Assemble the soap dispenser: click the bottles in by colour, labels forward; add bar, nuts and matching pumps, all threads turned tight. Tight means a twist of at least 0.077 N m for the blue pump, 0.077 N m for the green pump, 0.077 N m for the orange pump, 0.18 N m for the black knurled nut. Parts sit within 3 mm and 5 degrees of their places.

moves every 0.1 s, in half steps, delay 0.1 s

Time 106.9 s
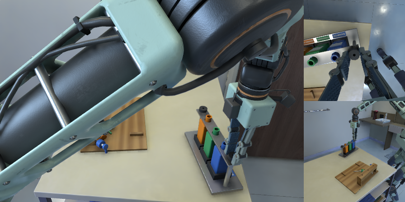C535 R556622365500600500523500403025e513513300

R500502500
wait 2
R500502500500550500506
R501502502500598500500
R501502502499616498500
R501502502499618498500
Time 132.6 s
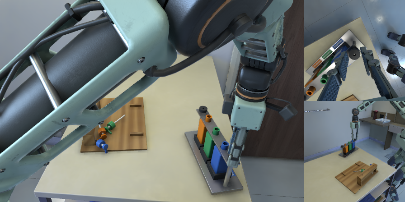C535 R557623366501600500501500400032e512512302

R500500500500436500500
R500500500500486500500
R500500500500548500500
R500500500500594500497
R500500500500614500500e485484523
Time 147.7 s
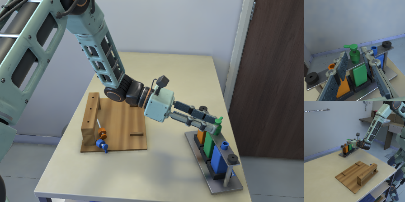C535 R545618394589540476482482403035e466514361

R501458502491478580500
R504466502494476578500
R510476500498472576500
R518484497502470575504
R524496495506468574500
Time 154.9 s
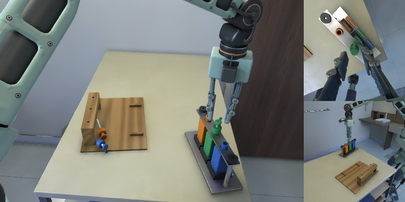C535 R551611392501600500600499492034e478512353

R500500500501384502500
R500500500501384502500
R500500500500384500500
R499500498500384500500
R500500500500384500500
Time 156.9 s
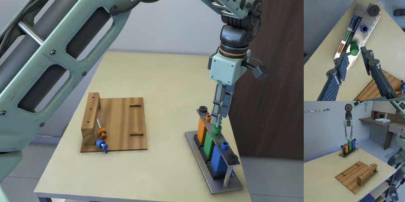C535 R552611392501600500457501410034e499509330

R499500498500386500500
R499502498500384500500
R500506500500384500500
R500512500500392500500
R500528500501432502500
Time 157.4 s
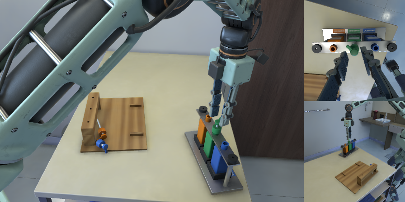C535 R552612392501600500559500419034e504511324

R500544500
R501540502500496500500
R498526501500500500489
hold
R500502497
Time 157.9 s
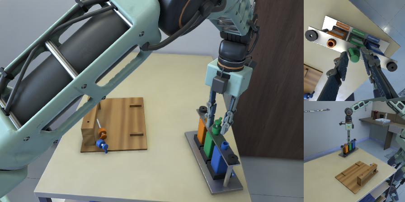C535 R552620392500600501575500433026e507515325

hold
R500500500500508500500
R500502500500548500496
R500502500500592500500
R500502500497614500500
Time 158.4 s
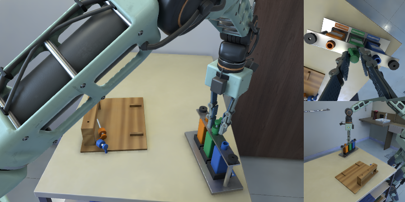C535 R552620392500600501547501412025e505514326

R500502500497618500500
R500502500498616501500
R500502500500616500500
R500502500497616500500e472492530
R500502500497616500500
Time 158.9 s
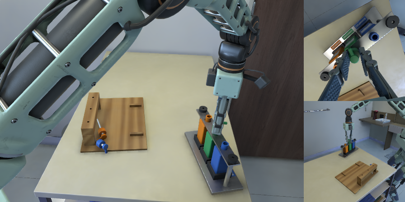C535 R552620392500600501453501412026e499511333

R500502500498618501500
R500502500500616500500
R500502500498614501500
R500502500498614501500
R500502500498616501500
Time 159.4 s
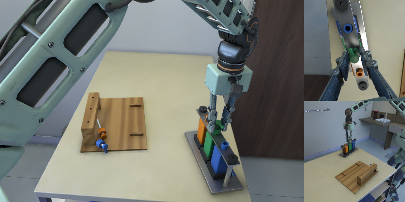C535 R552620392500600501401500511026e493510339

R500502500498618501500
R500502500500618500500
R500502500500618500500
R500502500500616500500
R500502500500616500500
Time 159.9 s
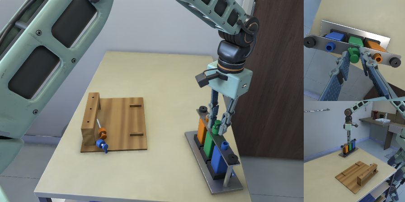C535 R552620392500600501454500589026e488511346

R500502500500616500500
R500502500500618500500
R500502500500616500500
R500502500500616500500
R500502500500618500500e475514530
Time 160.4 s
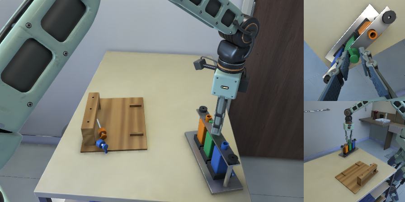C535 R552620392500600501566499576026e482513352

R500502500500616500500
R500502500499616498500
R500502500499616498500
R500502500500616500500
R500502500500618500500
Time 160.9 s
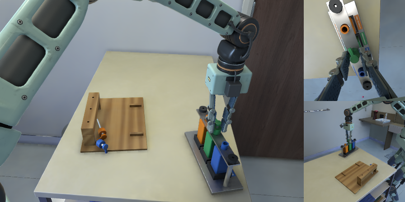C535 R552620392500600501597500478026e477517359

R500502500499618498500
R498502501499608498500
R500502500500568500500
R500502500500526500500
hold
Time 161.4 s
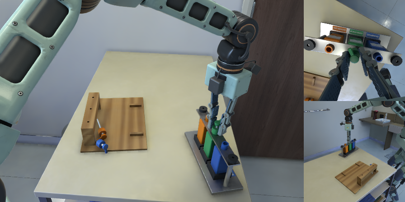C535 R552620392501600501557500418025e474521363

hold
R500500500500498500510
R500500500500500500508
R500500500
hold
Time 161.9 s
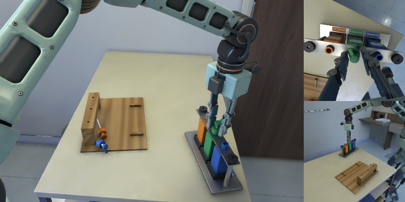C535 R551621392501600501556500417034e474521363

R500494500500490500500
R500464500500450500500
R500438500500408500500
R502450499500388500500
R500484500498386501500
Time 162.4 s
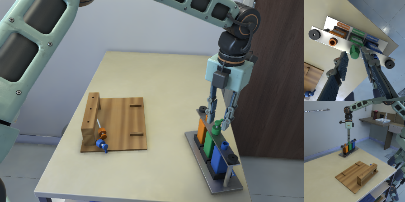C535 R551611392501600501592499460034e475514358

R501500502498384501500e514490482
R500500500500384500500
R499498498500384500500
R500500500500384500500
R501500502501382502500
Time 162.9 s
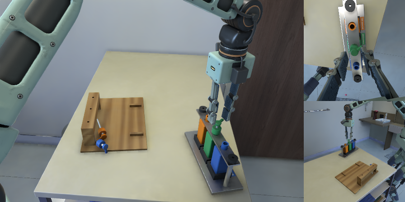C535 R551611392501600500584499554034e479511352

R502500499501382502500
R502500499500384500500
R500500500500384500500
R498500501500384500500
R500500500500384500500
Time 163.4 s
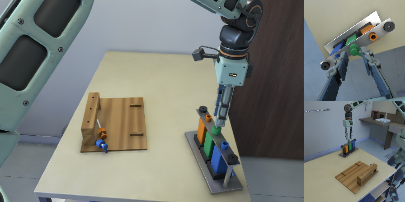C535 R552611392501600501480500598034e485508345

R500500500500384500500
R500500500500384500500
R500500500500384500500
R500500500498384501500e517502486
R500500500498384501500
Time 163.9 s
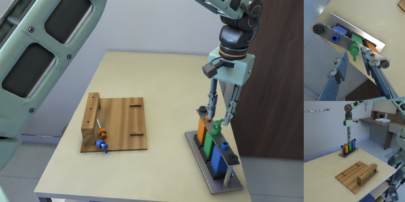C535 R552611392501600500408501539034e490508339

R498502501501384502500
R500500500501382502500
R500500500500382500500
R500500500500384500500
R499500498500384500500
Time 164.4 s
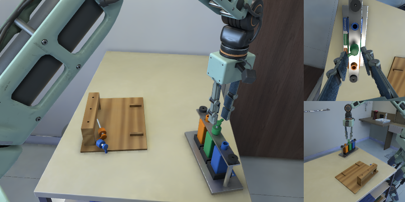C535 R552611392500600500423500436034e495508334

R502500499500384500500
R500502500500384500500
R500500500501384502500
R499504498501382502500
R500528500500384500500
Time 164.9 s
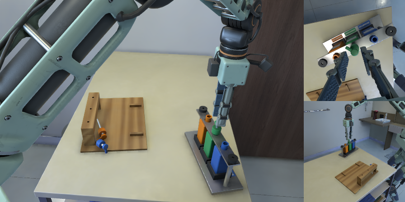C535 R552611392500600500521500402034e501510328

R500552500500392500500
R500546500500432500500
R500526500502474499489e519514489
R498510501
hold
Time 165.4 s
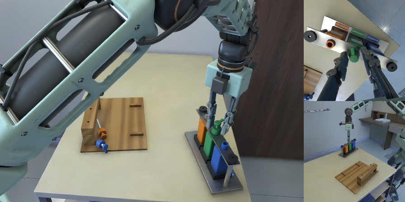C535 R551621392501600500575499434031e507515325

hold
R500500500500508500500
R500502500501548502496
R500502500500590500500
R498502501500608500500
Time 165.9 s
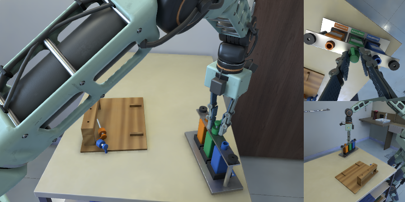C535 R552621392500600501557500418026e505514327

R500502500500612500500
R500502500500614500500
R500502500500612500500
R500502500500612500500
R500502500498612501500
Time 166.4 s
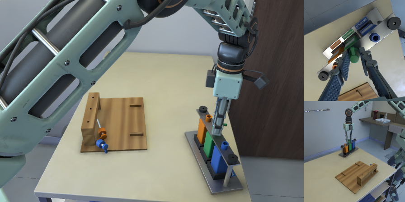C535 R552621392501600501458501409026e499511333

R500502500498614501500
R500502500500612500500
R500502500500612500500
R500502500498612501500
R500502500498612501500
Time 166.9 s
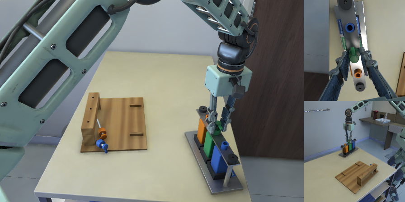C535 R552621392500600501400500492026e494511339

R500502500500612500500
R500502500500614500500
R500502500498614501500
R500502500498612501500
R499502498500610500500
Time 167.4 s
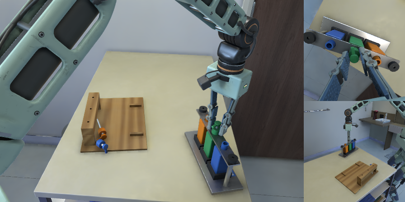C535 R552621392500600500444500583026e489512345

R499502498499612498500
R500502500500612500500
R500502500500612500500e474510529
R500502500500612500500
R498502501499612498500
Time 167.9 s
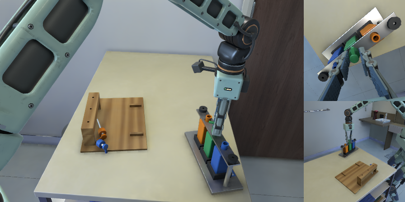C535 R552621392500600501552499585026e483513352

R498502501499606498500
R500502500500580500500
R500502500500548500500
R500502500500522500500
hold
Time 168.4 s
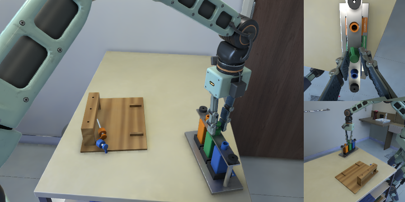C535 R552621392501600501592499538026e479515355

hold
R500502500500528500500
R500502500500556500500
R500502500500568500500
R500502500500566500500
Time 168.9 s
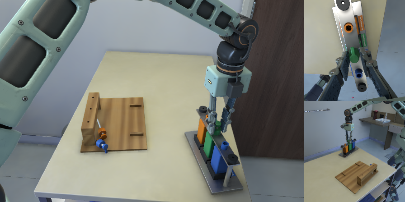C535 R552621392501600501600499506026e478516357

R500500500500552500500
R500500500500538500500
R500500500500520500500
hold
hold
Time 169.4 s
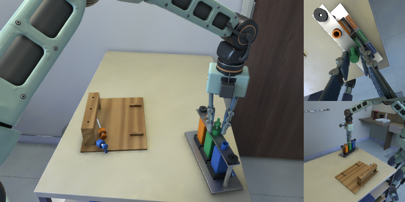C535 R552621392501600501597499476026e477518359

R500500500500528500500
R500500500500558500500
R500500500500568500500
R500500500500564500500
R500500500500554500500
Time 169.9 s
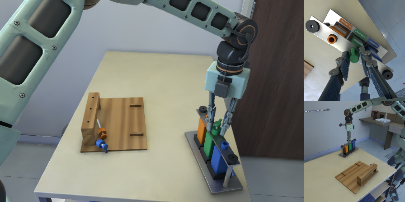C535 R551621392501600501577500437026e475520361

R500500500500540500500
R500500500500522500505
hold
hold
hold
